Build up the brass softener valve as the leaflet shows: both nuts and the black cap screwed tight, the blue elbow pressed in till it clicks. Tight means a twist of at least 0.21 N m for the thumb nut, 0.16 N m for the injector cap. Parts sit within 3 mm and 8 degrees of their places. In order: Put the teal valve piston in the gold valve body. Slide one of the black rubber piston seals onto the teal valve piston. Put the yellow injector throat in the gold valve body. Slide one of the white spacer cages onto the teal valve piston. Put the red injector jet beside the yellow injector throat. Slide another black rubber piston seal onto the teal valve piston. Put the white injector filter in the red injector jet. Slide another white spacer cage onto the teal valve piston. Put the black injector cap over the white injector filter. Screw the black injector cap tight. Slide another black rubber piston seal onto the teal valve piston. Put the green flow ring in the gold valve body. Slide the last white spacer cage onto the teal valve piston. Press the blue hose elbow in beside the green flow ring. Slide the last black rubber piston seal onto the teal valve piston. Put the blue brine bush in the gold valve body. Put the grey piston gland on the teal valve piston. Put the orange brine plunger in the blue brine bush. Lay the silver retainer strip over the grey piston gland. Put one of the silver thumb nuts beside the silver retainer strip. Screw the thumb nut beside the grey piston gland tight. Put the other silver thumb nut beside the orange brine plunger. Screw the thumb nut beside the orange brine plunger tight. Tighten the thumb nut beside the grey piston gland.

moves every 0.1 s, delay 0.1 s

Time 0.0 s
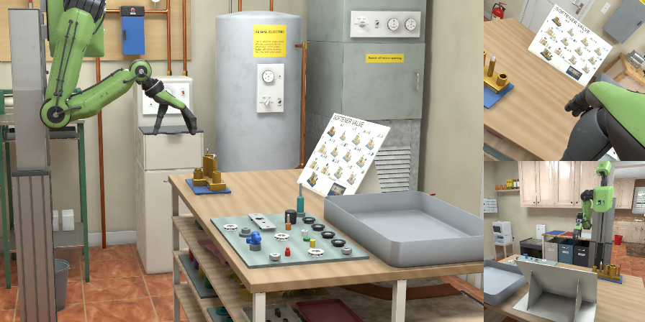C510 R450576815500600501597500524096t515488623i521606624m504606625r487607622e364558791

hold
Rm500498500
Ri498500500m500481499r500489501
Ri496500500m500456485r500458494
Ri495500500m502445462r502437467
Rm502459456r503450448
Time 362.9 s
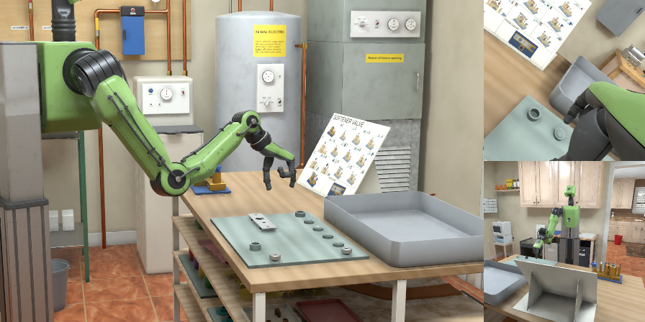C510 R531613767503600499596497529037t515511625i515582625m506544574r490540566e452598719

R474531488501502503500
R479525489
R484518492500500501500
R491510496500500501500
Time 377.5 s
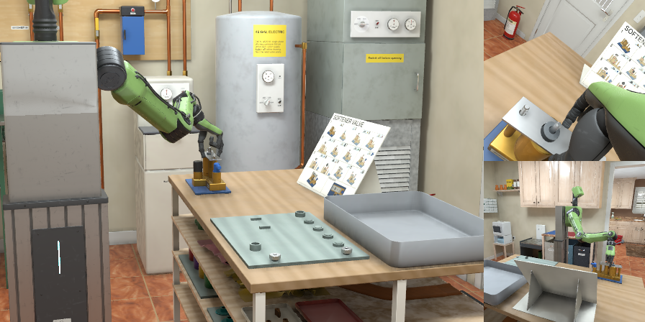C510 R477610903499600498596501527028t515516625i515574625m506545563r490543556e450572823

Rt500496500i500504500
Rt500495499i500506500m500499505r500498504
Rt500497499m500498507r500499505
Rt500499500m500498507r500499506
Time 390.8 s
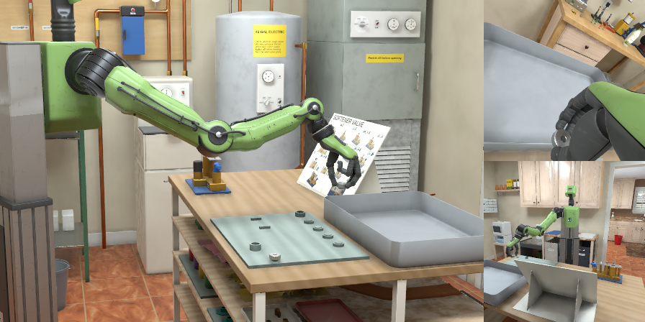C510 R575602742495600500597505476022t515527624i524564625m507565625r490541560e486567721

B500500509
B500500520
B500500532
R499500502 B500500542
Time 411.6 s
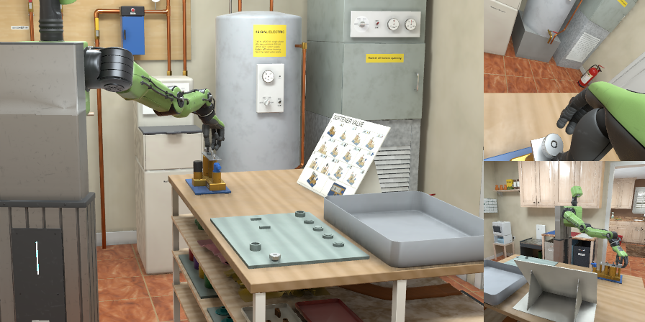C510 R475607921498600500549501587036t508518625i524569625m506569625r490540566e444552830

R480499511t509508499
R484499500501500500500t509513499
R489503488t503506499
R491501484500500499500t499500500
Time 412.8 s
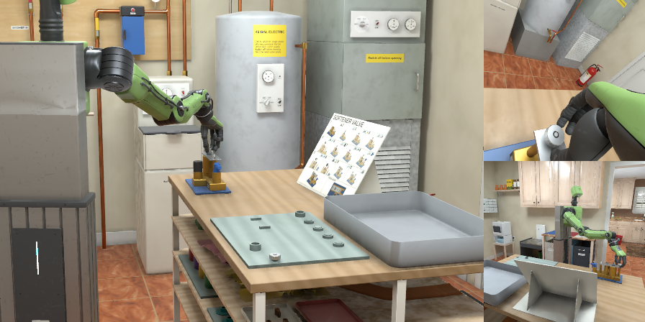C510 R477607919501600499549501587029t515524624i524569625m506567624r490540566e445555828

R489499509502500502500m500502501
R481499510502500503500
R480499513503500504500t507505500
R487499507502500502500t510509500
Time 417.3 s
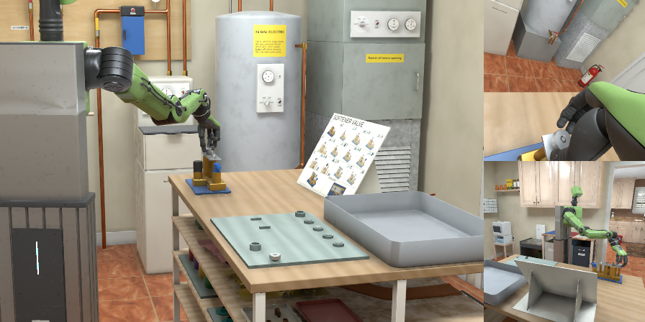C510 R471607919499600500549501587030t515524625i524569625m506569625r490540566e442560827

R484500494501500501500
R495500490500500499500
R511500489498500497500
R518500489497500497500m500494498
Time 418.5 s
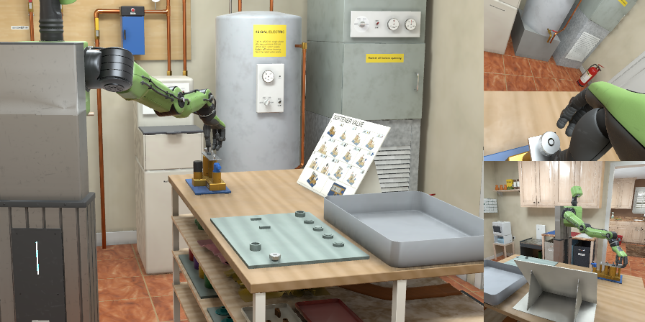C510 R477607920500600499549501587030t511522625i524569625m506566624r490540566e444553829

R484499510t510505499
R493498499501500499500t512510499
R504501486498500497500t506509499
R507501484498500497500t500502500
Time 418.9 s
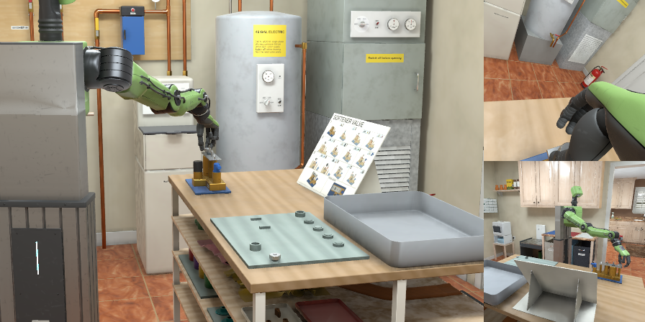C510 R471606923497600501549500587030t516524624i524569625m506569625r490540566e442554829

R505499491t497499500
hold
hold
hold
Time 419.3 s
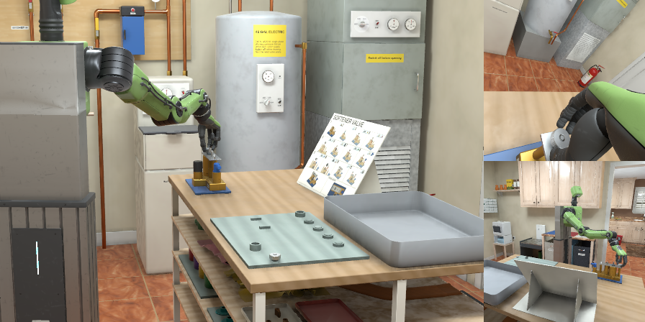C510 R473607919500600499549501587029t515525624i524569625m506569625r490540566e443561826

hold
R493499503501500502500
R486500506502500503500
R482500501501500502500
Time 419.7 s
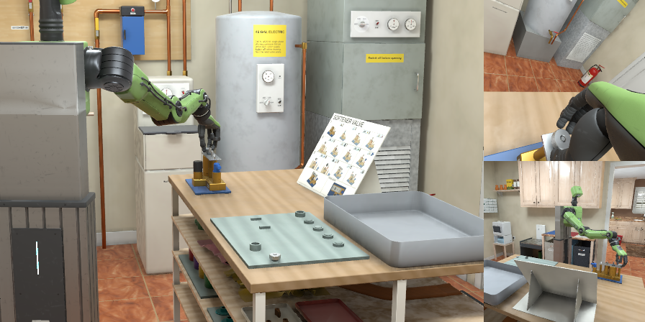C510 R471606920499600500549501587029t515525624i524569625m506569625r490540566e442560827

R486500492
R501500489499500499500t500500501
R516500489498500497500m500497499
R519501488498500497500
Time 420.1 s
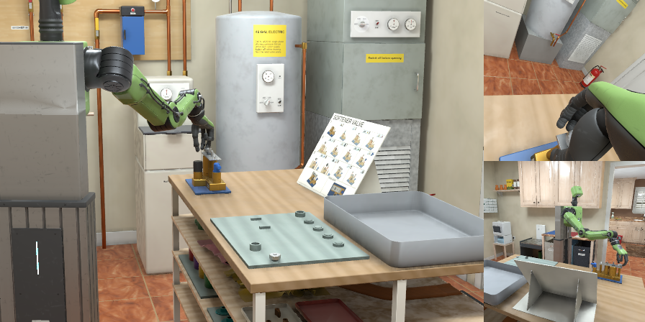C510 R467606918499600500548500588033t515524624i524569625m508576627r490540566e442565824

R516501488498501497500m499490498
R516501497i499499500m499488497
R520501508499501500500m499488497
R519500514500501501500i498493499m499494498
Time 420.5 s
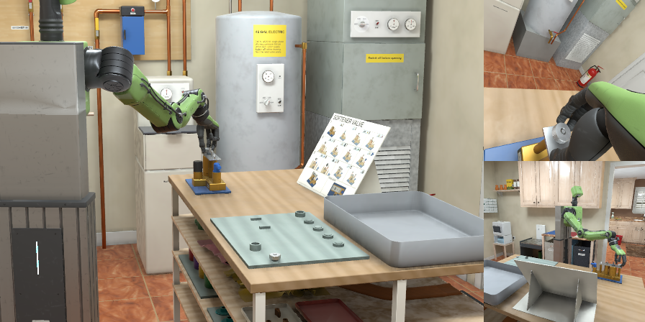C510 R474607917502600498549500587030t515525625i524572626m506568625r490540566e444561825

R505499513501500502500i500498500m500502501
R489499509502500502500m500504501
R480499511503500503500t502502499i500501500
R480500513503500504500t506504499
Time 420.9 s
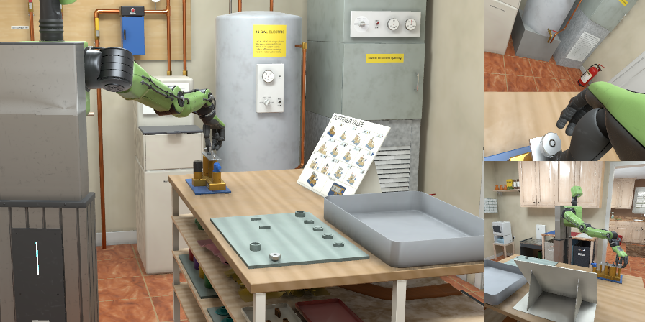C510 R475607921499600500549501587033t508520625i524569626m506568625r490540566e443553829

R487499507501500502500t511507500
R498499495499500498500t510512499
R506501484498500496500t505507499
R506500485t499501500
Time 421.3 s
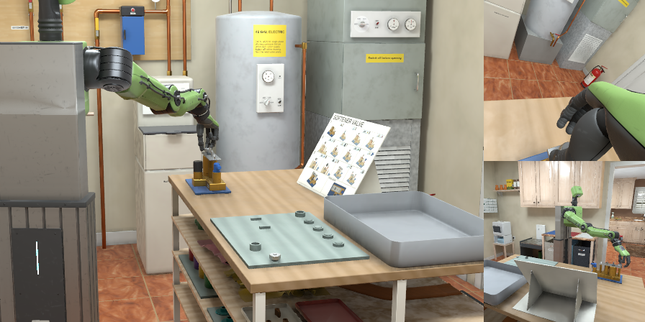C510 R471607922498600500548501587028t518526624i524569625m506569625r490540566e443559827

R503499493
Rt496498500
R499500501
R500500500500500500500t499499500
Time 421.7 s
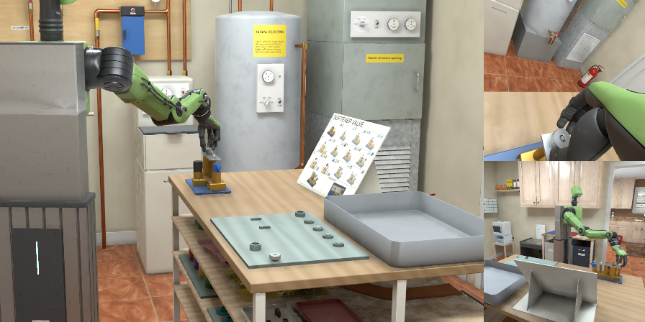C510 R472607919500600499549500587029t516525624i524569625m506569625r490540566e443561826

hold
Rt500498500i500502500m500503500
R497500501498493496500t500497500i500503500
R495500502496484491500t500501500i500498500m500499500
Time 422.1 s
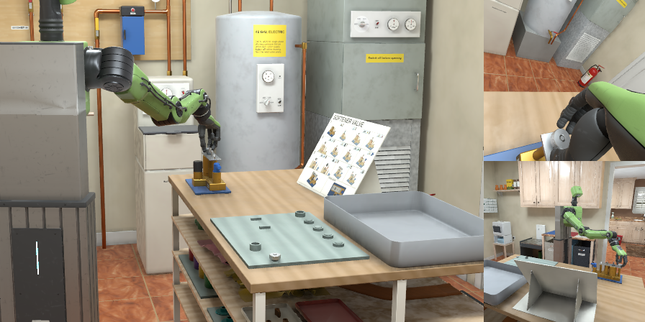C510 R473607918501600499548500588031t515524624i524570625m506570625r490540566e443561826

R495500502496485491500t500505500i500495500m500496500
Rt500505500
Rt500504500i500495500m500496500
R500500500500500500500t500504500i500495500m500496500
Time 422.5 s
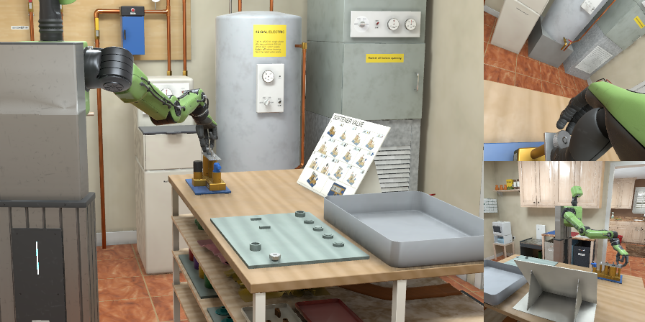C510 R472607919510599496533500594025t515527624i524567625m506568625r490540566e442560827

Rt500499500i500495500m501500500
Ri500495500
Rt500504499i500498499m500498499
Rt502522493i498491496m499489496r500500498
Rt503533488i497485494m499484494r500500497
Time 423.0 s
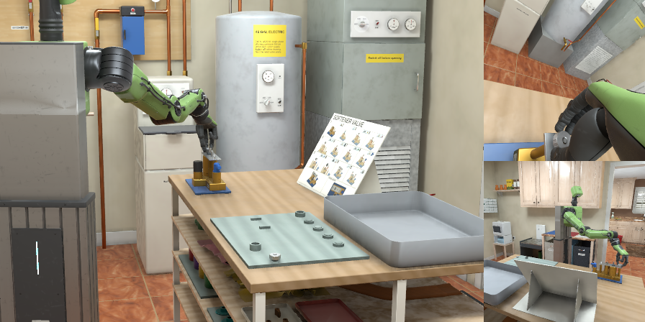C510 R472607919510599496533500594022t515527624i524562625m506566625r490540566e442560827

Rt503532487
Ri498485495m499484494r500500497
Rt503532487i498484494m499483493r500500497
R504500498502510505500t503535484i498483493m500481492
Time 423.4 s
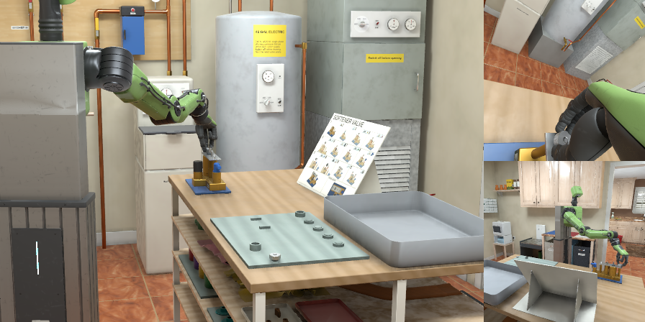C510 R471607919510599496533501594018t516530624i523560625m506565625r490540563e442560827

R510500496506523513500t501536481i497484492m500478489r500500497
R512500494508527515500t501537480m500477488
R511500493508524512500t499537480i496484493m499474487r500501497
R510501491505516508500t497522487i497486493m498478489
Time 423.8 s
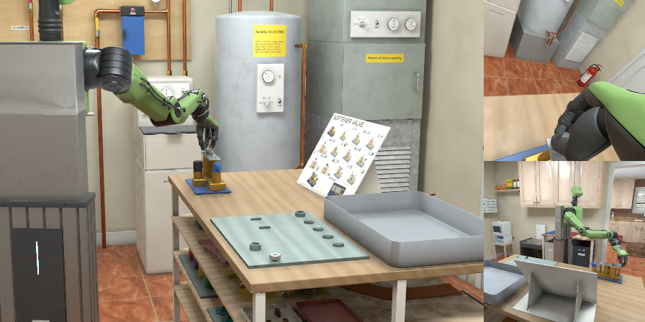C510 R471606920496600503555499584000t524548617i522553622m507564625r490541559e443562826

R507501492t498522487i498484493m496479490r500501498
R503503492499502502500t497513493i501485494m500485493r500500501
R497505494t496494502i504498499m501501499r500499504
R495504497t493475507i502511501m500513503r500498507
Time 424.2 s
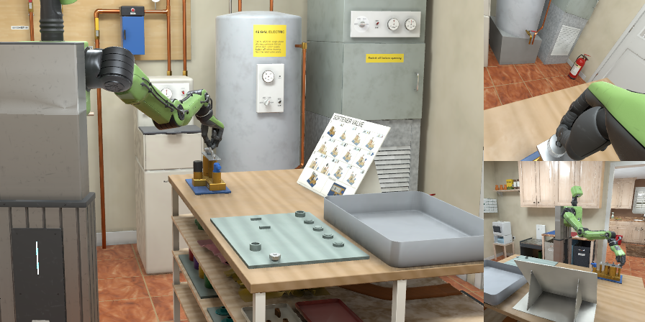C510 R475606919490599510566499575000t522552617i523558625m506556622r490541558e445563824

R494505498t493470507i501513501m500516503r500498507
R496505499t496471507i501514501m501514503r500500505
R498507499t497473505i500507500m500506501
Rt498474504i500501500m500501500
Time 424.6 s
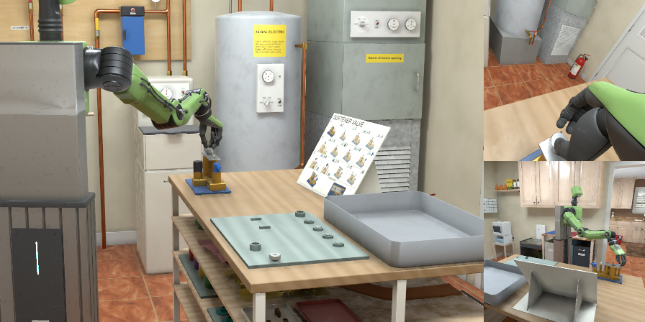C510 R473604919490599510566499575022t516535621i524572625m506572625r490540565e444563824

Rt498473503
R498510496t498474502i500499500
Rt500501500
R501499499t501510500
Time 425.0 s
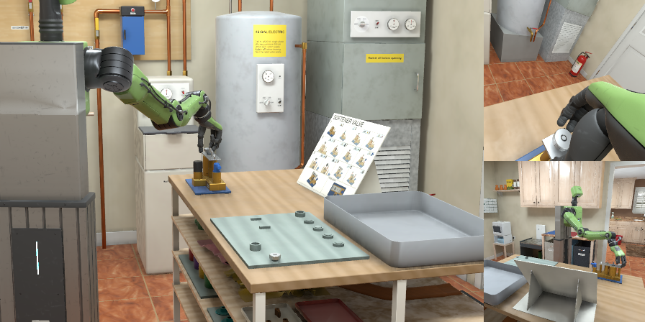C510 R473607919489599509566501575048t514509624i524572625m506572625r490540566e444564824

Rt501512500
hold
hold
R500499502496489494500
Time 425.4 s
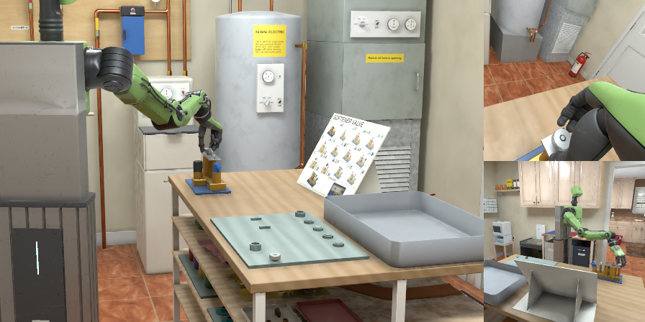C510 R473607918489599509566501575037t515520625i524572625m506572625r490540566e444564824

R498499503492479488500t500501500
R496499503491474486500
R494500502492476486500t500504500i500496500m500496500
R496500501496485491500t500505500i500495500m500495500
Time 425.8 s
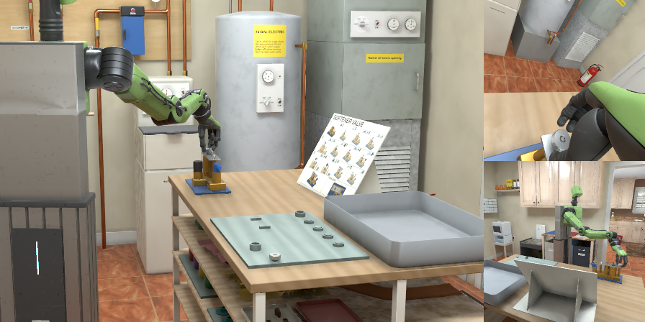C510 R472607919505600497541501591035t515522625i524572625m506572625r490540566e443560827

Rt500505500i500495500m500495500
Rt500505500i500495500m500495500
R500500501500500500500t500505500i500495500m500495500
Rt500500499i500495500m500495500
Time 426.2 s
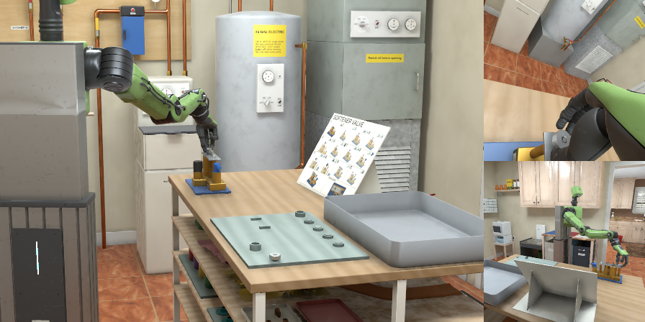C510 R472607919510599496533501594024t515527625i524565625m506566625r490540566e442560827

Ri500495500m500501500
R500500500i500495500
Rt500502500i500499500m500498499
Rt502519495i498493497m500490496r500500499
Rt503532489i497486494m499484493r500500497
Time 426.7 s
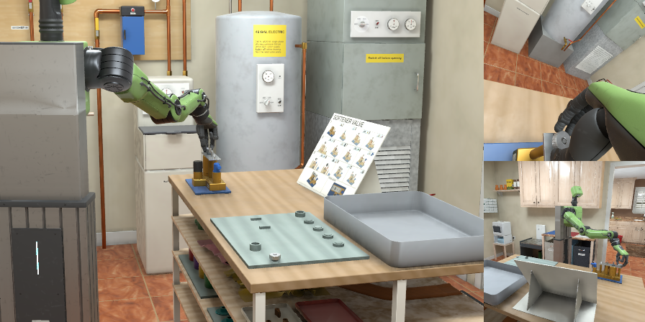C510 R472607919510599496533501594022t515526624i524561626m506565625r490540566e442559827

Rt503532487i497485493m499484493
Rt503531488i497485494r500500497
Rt503532487i497485494m500483493r500500497
R502499499501502501500t504536484i497483493m500481491
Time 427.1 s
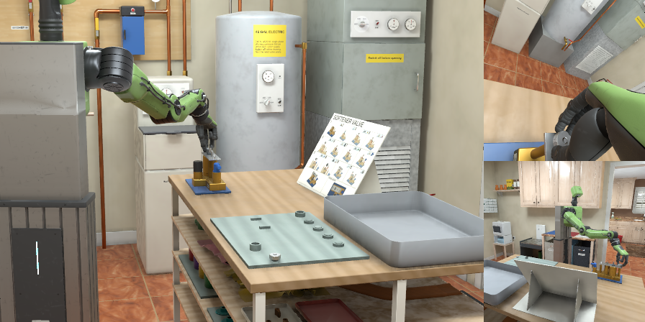C510 R472607919510599495533501594018t515529624i523560625m505564625r490540562e442560827

R505499498503512506500t504539481i497481492m500479490r500500497
R508499496506522512500t505542479i497480491m499478489
R509500494509528515500r500501497
R510500492510527514500
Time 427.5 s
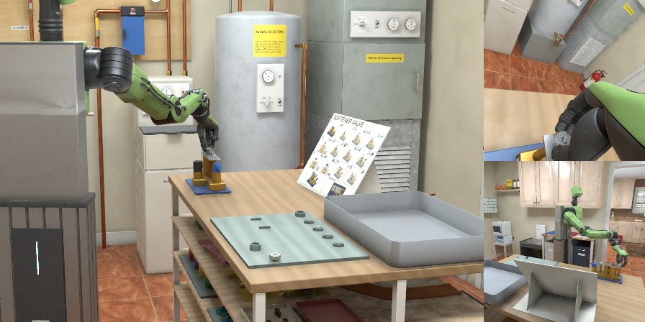C510 R472607919498600501552500586018t514529624i524559625m506564625r490540559e444562825

R507499495507518509500r500501498
R504499498503508504500t506532487i496485494m501482492
R504500498t502511497i498495498m501494498r500500501
Rt501499500i500501500m500501500
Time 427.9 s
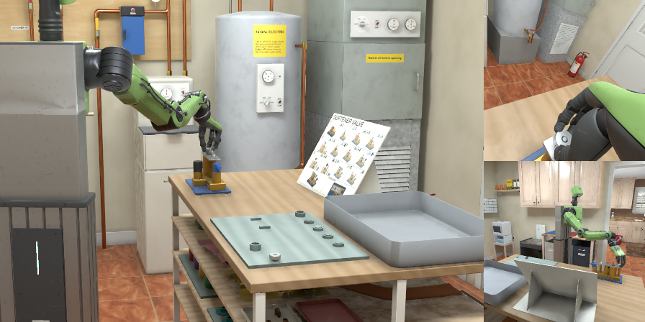C510 R472607919488599511568500573017t512529624i525560625m504564625r490542557e444565823

R503500498499501500500t501498500i500502500m500502500
R503500498t500498500i500503500m500503500
Rt500497499i500503499m500504500
Rt501494500i500509500m501506500r500499503
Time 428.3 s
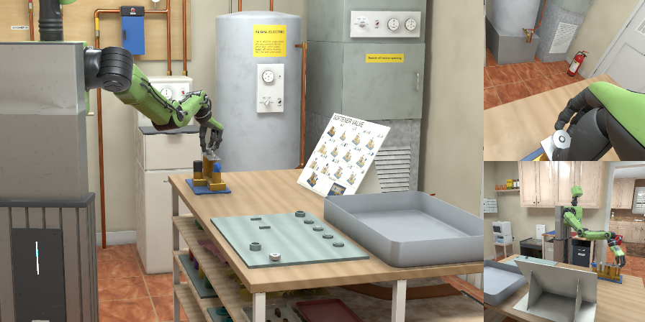C510 R474607918488599511569500573025t513525624i525564625m504567625r490541558e445564823

R498500500500500500500t502495500i499509500r500499505
Rt502498501i499506500m502503500r500499506
Ri499501500
Rr500500503
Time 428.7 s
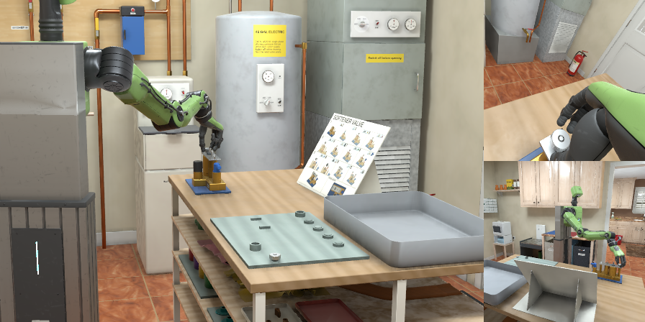C510 R473607918488599511569501573036t514521624i524573625m505572625r490540564e444565823

R500500500
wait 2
R501500499
hold
R500500501497494497500
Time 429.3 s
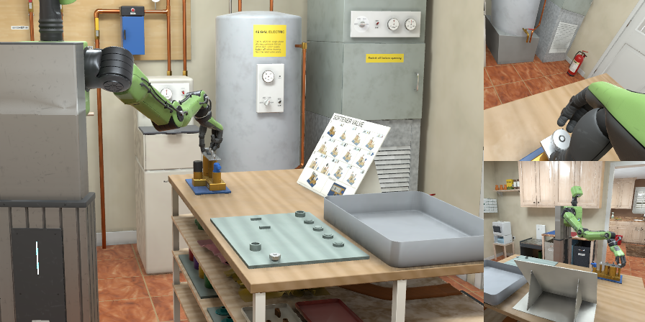C510 R473607918488599511569500573036t515521624i524572625m506572625r490540566e444565823

R497500502493483491500
R495500503491475486500
R494500503491472484500
R495499502493478487500t500506500i500496500m500495500
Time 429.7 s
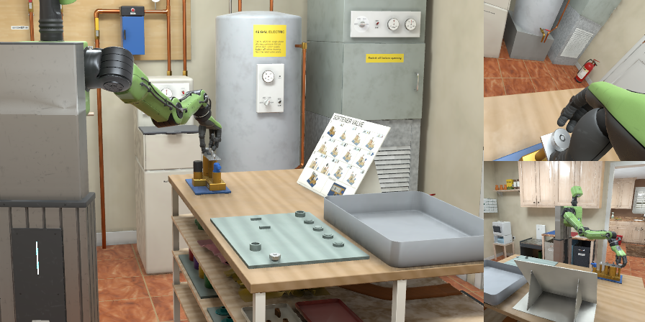C510 R473607919501600499547500588036t515521624i524572625m506572625r490540566e443560826

R497500501497489493500
Ri500495500m500495500
R500500500500500500500t500505500i500496500m500495500
Rt501500500i500495500m500495500
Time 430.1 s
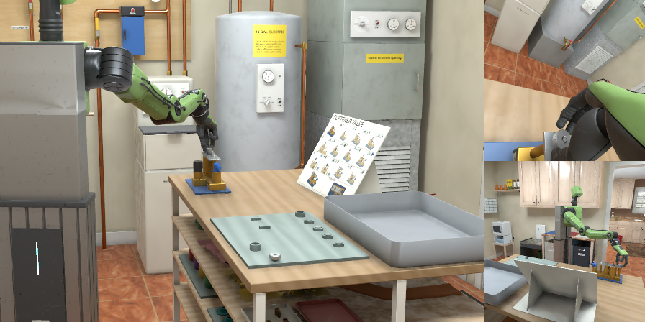C510 R472607919511599496533500594026t515526625i524567625m506567625r490540566e442560827

Ri500495500m500499500
Ri500495500m500500499
Ri500497500
Rt501518495i498493498m500491497r500500499
Rt503532489i497487495m500484494r500500497
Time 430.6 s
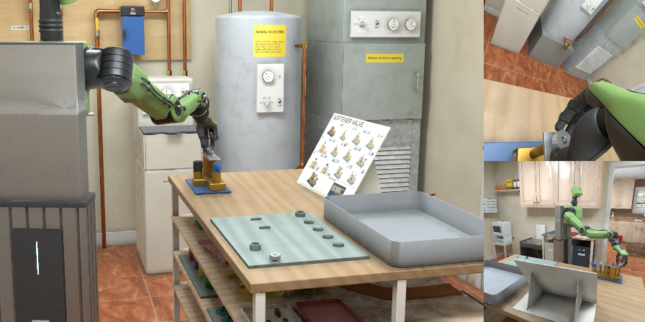C510 R472607919511599496533501594023t515526625i524563626m506566625r490540566e442560827

Rt503529490
Rt503532487i498485494m499484493r500500497
R502500499502506503500t502531487r500500497
R506500497505517510500
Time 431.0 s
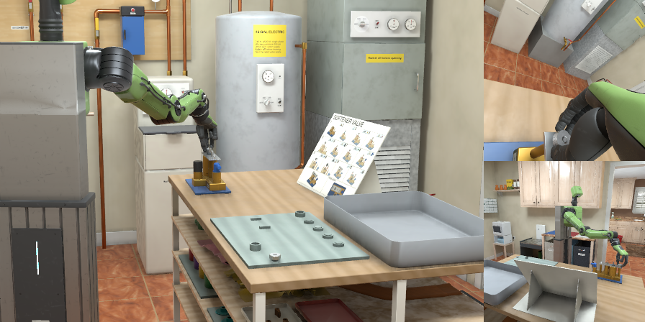C510 R472607919510599496534501594018t516529624i524561625m506564625r490540562e442560826

R509500495507526514500t503534485i497485494m499482492r500500497
R510500493509529515500t505538482i496483493m499479491
R508500494508523512500t506542478i496480491m499477489r500501497
R505500497505512506500t507541479
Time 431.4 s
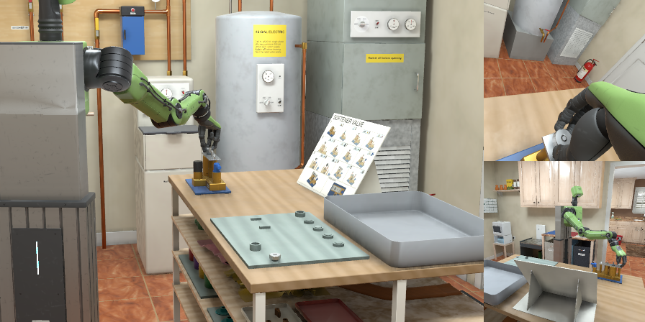C510 R472607919491599507564500577018t513530624i525562625m505564625r490540559e444565824

R503500499502504502500t505522492i497489496m501488495r500500499
R504499500t501499500i499500500m503500500r500499502
R503499500t501497500i498502500m502503500r500499502
Rt500497500i499502500m501505500
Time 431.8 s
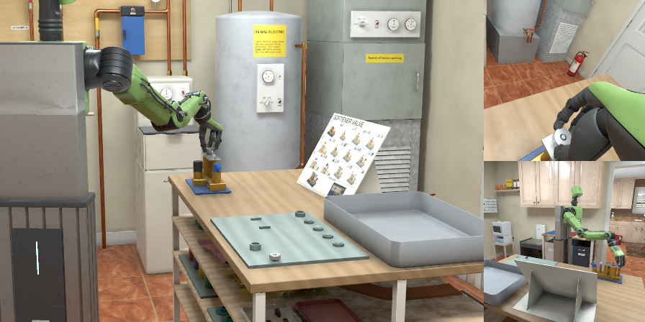C510 R473607918488599511568500573020t513528624i527563625m504563625r490540559e444565823

Rt500498500i499503500m501506501
Rt500494500i500507500m501508501r500500502
R499500500t501494500i498508499m501504500r500500504
Rt501496500i498505500m501502500r500500505
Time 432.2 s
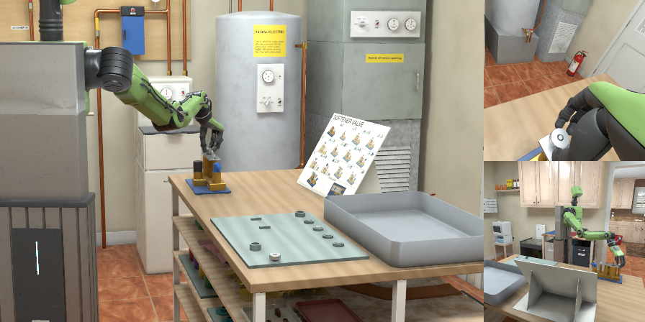C510 R474607918488599511569500573031t513523624i526569625m505571626r490540560e445565823

Rt501499500r500500504
hold
Rt501501500r500500502
hold
R501500500
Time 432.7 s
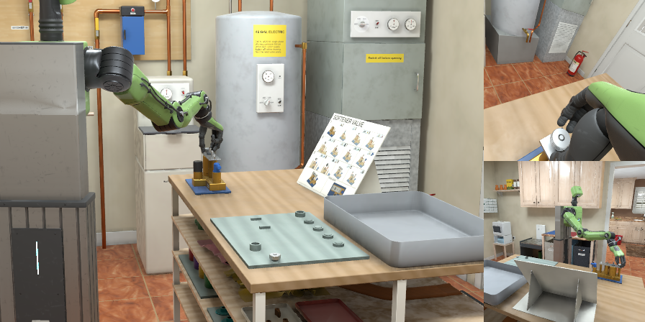C510 R473607918488599511568500573035t515521624i524572625m506572625r490540566e444565823

hold
hold
hold
R497498502495489494500
R495498503491477488500
